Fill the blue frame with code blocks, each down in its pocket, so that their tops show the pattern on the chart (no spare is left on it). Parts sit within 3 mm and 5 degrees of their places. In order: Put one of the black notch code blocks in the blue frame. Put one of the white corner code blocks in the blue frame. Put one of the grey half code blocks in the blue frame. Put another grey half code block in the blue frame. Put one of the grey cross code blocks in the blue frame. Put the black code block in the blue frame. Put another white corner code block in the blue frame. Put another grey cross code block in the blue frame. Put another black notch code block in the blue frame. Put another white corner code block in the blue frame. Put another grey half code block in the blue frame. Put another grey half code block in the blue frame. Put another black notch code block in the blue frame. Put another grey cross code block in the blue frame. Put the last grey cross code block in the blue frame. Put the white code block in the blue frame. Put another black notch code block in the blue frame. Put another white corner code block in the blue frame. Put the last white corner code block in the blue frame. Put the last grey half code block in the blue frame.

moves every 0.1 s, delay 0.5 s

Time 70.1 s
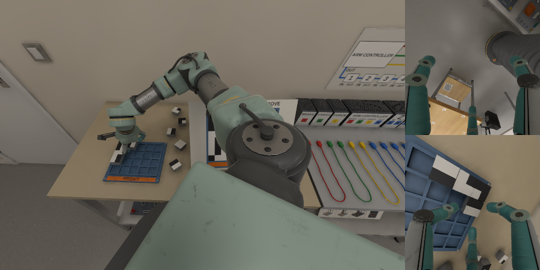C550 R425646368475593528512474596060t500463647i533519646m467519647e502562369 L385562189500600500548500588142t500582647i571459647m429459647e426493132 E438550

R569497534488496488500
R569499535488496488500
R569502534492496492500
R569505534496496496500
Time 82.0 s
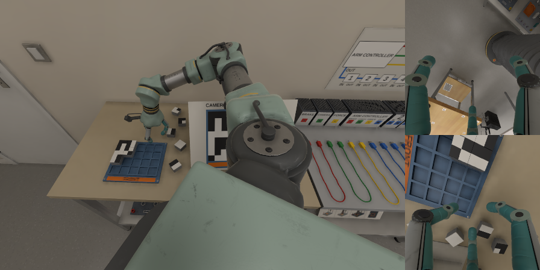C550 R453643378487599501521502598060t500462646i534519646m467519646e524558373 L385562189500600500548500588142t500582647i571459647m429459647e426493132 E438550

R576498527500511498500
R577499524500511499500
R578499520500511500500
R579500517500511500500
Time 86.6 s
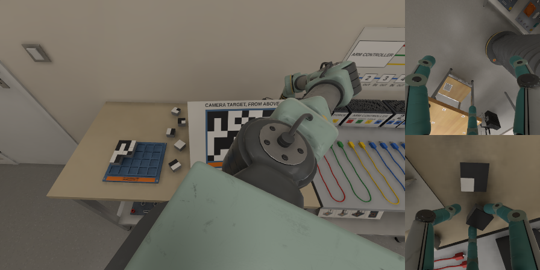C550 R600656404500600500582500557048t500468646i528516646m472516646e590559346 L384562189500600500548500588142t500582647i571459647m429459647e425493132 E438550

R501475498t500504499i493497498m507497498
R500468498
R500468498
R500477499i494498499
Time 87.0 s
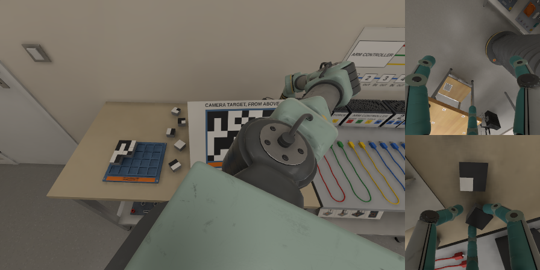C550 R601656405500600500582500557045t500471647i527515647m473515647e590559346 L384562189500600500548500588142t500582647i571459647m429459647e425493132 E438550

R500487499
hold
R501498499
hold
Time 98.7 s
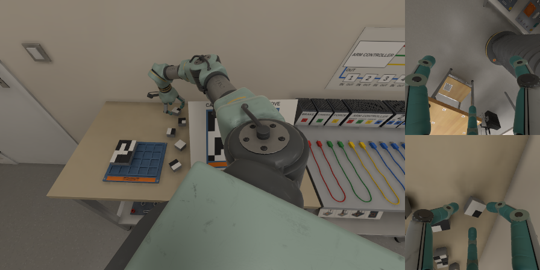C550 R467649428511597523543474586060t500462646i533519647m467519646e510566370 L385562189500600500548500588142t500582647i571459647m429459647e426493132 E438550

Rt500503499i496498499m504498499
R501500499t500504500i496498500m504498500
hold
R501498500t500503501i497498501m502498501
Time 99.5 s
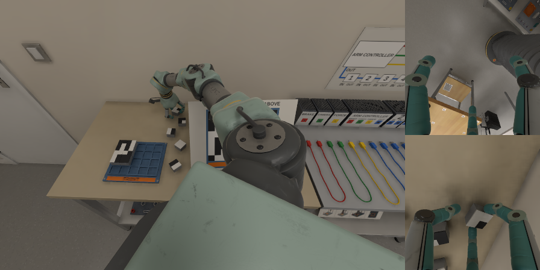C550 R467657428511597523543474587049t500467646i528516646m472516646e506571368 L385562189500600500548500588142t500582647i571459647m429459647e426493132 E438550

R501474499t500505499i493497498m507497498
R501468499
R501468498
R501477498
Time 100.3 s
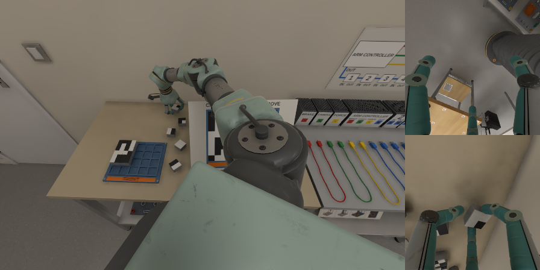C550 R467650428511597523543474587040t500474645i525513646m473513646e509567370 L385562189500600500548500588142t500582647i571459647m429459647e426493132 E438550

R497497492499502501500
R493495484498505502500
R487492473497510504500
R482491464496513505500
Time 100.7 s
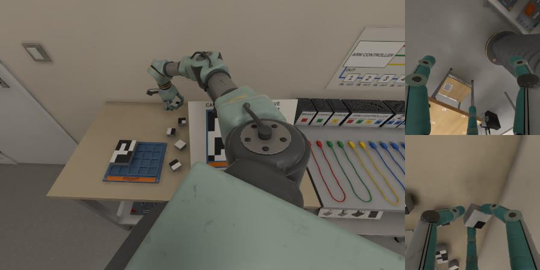C550 R467645428511597523543474587039t500475645i525512646m473513646e511563371 L385562189500600500548500588142t500582647i571459647m429459647e426493132 E438550

R476490454495517506500
R472490446493520507500
R468490440492523508500
R465490435491525508500
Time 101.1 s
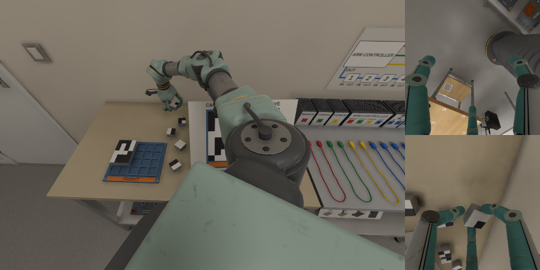C550 R465644425510597521546476585039t500475645i525512646m473513646e511563371 L385562189500600500548500588142t500582647i571459647m429459647e426493132 E438550

R464492432491526507500
R464494431491527505500
R463497431498527500500
R463499430505527495500
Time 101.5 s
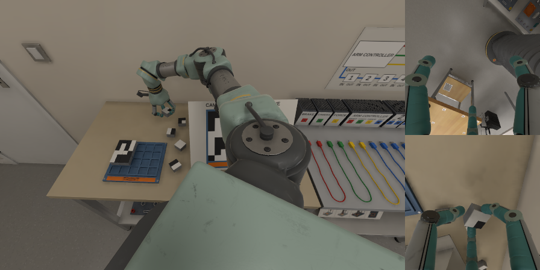C550 R456641409507599514565485575039t500475645i525512646m473513646e513561372 L385562189500600500548500588142t500582647i571459647m429459647e426493132 E438550

R461501429511526492500
R462503430514526491500
R464504434515525492500
R468505440515523493500
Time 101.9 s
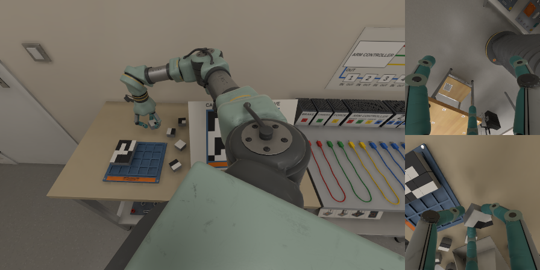C550 R443639386501600502585498552039t500475645i525512646m473513646e510561371 L385562189500600500548500588142t500582647i571459647m429459647e426493132 E438550

R473505448513520494500
R478505456511516495500
R483504466509512497500
R487503474507509498500
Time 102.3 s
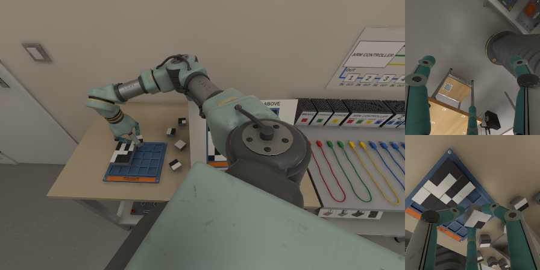C550 R430640362513598513596485522039t500475645i525512646m473513646e493563366 L385562189500600500548500588142t500582647i571459647m429459647e426493132 E438550

R492503482505506499500
R496502488504504499500
R498500494
R499499497501501500500
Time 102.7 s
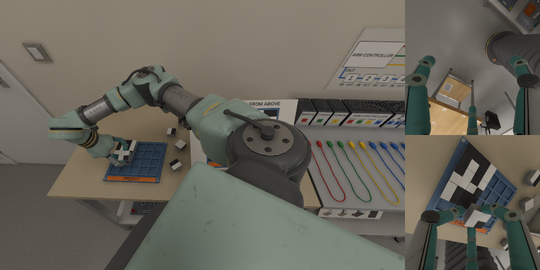C550 R420642345524594523597476496039t500475645i525512646m473513646e472565354 L385562189500600500548500588142t500582647i571459647m429459647e427493132 E438550

R500499500500501500500
R501499500
hold
hold
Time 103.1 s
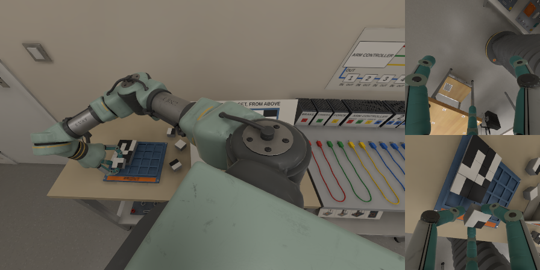C550 R417644339528592527596475487039t500475645i525512646m473513646e464566347 L385562189500600500548500588142t500582647i571459647m429459647e427493132 E438550

hold
hold
R502499501
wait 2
R502499501
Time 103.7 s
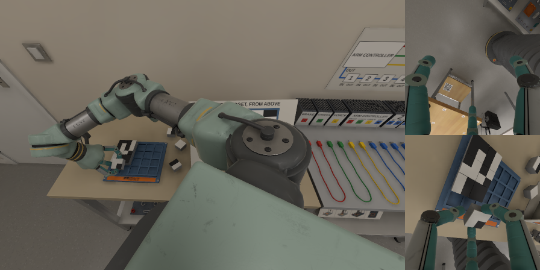C550 R416644339528592527596475486039t500475645i525512646m473513646e463567345 L385562189500600500548500588142t500582647i571459647m429459647e427493132 E438550

R502499501
R502504501
R503510502
R503515502500500501500
R502516502
R501515501
R501511501
R501507501
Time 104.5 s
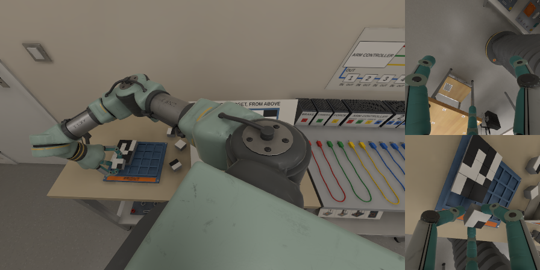C550 R417645339528592527596475486039t500475645i525512646m473513646e463567346 L385562189500600500548500588142t500582647i571459647m429459647e427493132 E438550

R502504501
R502503501
R502503500
hold
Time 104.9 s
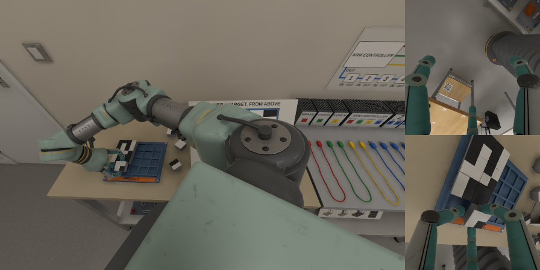C550 R417651339528592527596475486039t500475645i525512646m473513646e463571345 L385562189500600500548500588142t500582647i571459647m429459647e427493132 E438550

R501501499
Rt500498500i496500499m504500499
R500500500t500494501i500503500m500502500
Rt500488501i507507500m494506500
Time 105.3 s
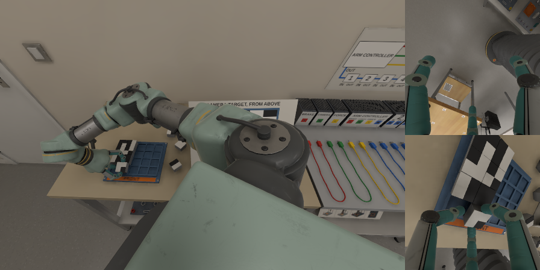C550 R417653340528592528596475486039t500475645i525512646m473513646e463572344 L385562189500600500548500588142t500582647i571459647m429459647e427493132 E438550

Rt500489501i507507500m494506500
Ri507505500m494505500
Ri503502500m497502500
Rm499500500
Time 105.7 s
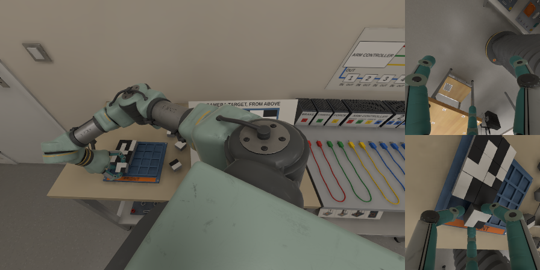C550 R417654339528592527596475486040t500474645i526512646m473513646e463573344 L385562189500600500548500588142t500582647i571459647m429459647e427493132 E438550

hold
hold
R502494500
R502489500
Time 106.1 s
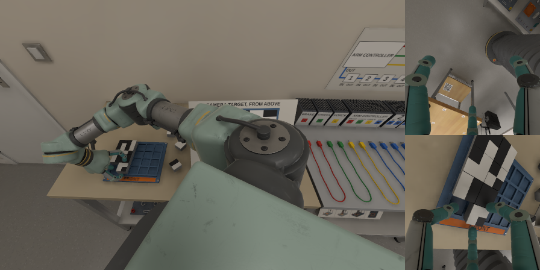C550 R416654340528592527596475486060t500462646i533519646m467519646e463573343 L385562189500600500548500588142t500582647i571459647m429459647e427493132 E438550

R502483500
R503480501
R508480506499500501500
R514482513497500503500
R524486522495499504500
R533488530492499506500
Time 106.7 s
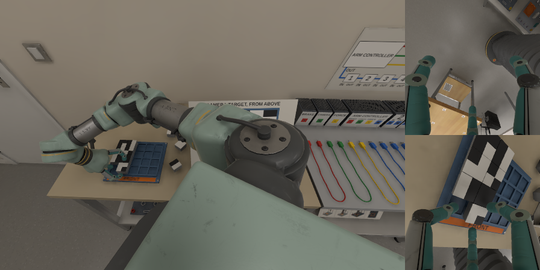C550 R417652340527592528596476486061t500462647i533519646m467519646e463572344 L385562189500600500548500588142t500582647i571459647m429459647e427493132 E438550

R542489538491498508500
R549491545489498510500
R555492550488498511500
R560494554487498512500
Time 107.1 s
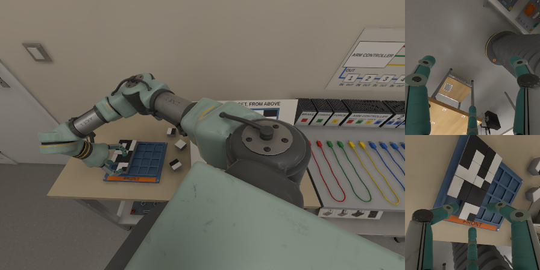C550 R419645342526593526596477487061t500462647i533519646m467519646e466568348 L385562189500600500548500588142t500582647i571459647m429459647e427493132 E438550

R562495555487498512500
R563496555489498511500
R564497553493498507500
R565499551497497504500
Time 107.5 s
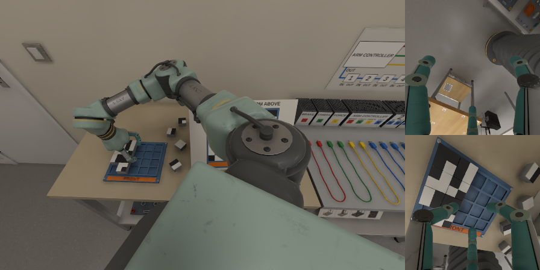C550 R433642355516597516599486491061t500462647i533519646m467519646e486565362 L385562189500600500548500588142t500582647i571459647m429459647e427493132 E438550

R566501548499497501500
R568503545500497500500
R570504541
R572506536500498500500
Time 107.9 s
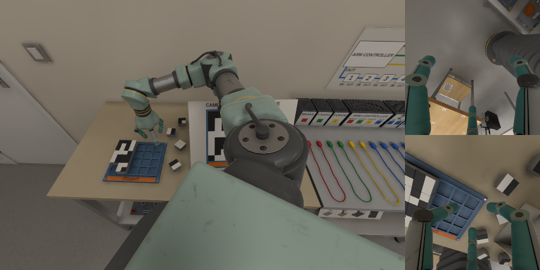C550 R454641373502600502600498495061t500462647i533519646m467519646e517564372 L385562189500600500548500588142t500582647i571459647m429459647e426493132 E438550

R570506530500498500500
R565507525500497500500
R557506519
R549506515
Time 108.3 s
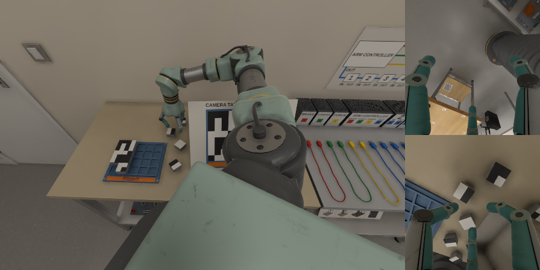C550 R477642390500600500600500499061t500462647i533519646m467519646e539560372 L385562189500600500548500588142t500582647i571459647m429459647e426493132 E438550

R538504510500499500500
R529503507
R520502504
R514501502
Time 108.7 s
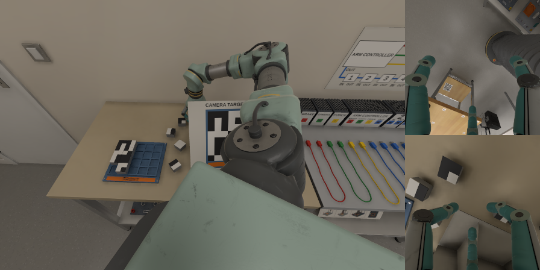C550 R500645401500600500600500501061t500462647i533519646m467519646e554556369 L385562189500600500548500588142t500582647i571459647m429459647e425493132 E438550

R508500500
hold
R502499499
hold
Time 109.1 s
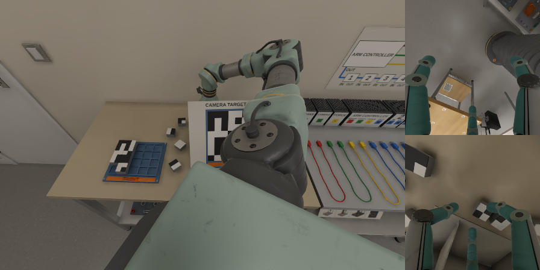C550 R513647404500600500600500503061t500462647i533519646m467519646e561554366 L384562189500600500548500588142t500582647i571459647m429459647e425493132 E438550

hold
hold
hold
hold
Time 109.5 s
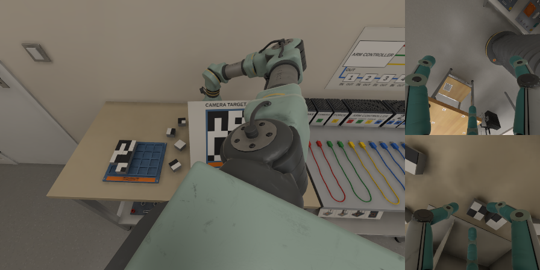C550 R516647405500600500600500503061t500462647i533519646m467519646e563553366 L385562189500600500548500588142t500582647i571459647m429459647e425493132 E438550

R500498498
hold
R500498498
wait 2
R500505498501499500500
R500511497
R500517497
R500517498t500502500i498499500m502499500
R500514498t500503499i496498499m504498499
R501511499t500503500i498499500m502499500
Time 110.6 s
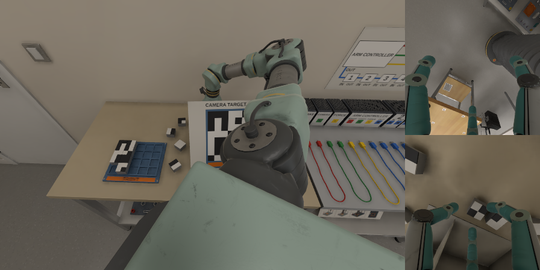C550 R516647405500600500600500503061t500462647i533519646m467519646e563553366 L385562189500600500548500588142t500582647i571459647m429459647e425493132 E438550

R501506499t500501500
R500503499t500503500i496498500m504498500
R501500498i498499501m502499501
Rt500504500i497498500m503498500
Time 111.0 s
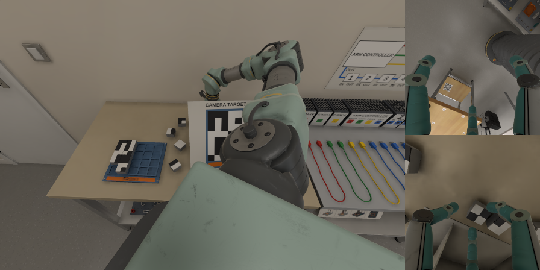C550 R516653404500600500600500504060t500462647i533519646m467519646e561555366 L385562189500600500548500588142t500582647i571459647m429459647e425493132 E438550

R502499499t500504500i496498500m504498500
R502498499t500504500i496497500m504498500
R502496499t500504500i496498500m504498500
R501492499t500501500i498499499m502499499
